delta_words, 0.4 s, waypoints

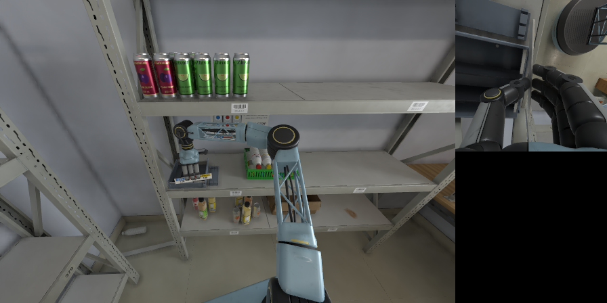R -199 616 664, 5 99 -12, 18 -13 -97, 0, tips 0 -12 175, 30 9 178, 0 9 178, -30 10 178. Base. Head -15 34. Camera 1651, 0 56 83, 100 0 0

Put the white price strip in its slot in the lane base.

R left 43 down 21 away 2 cw 9t500509496i500496498m500497498r500495498 B500500500
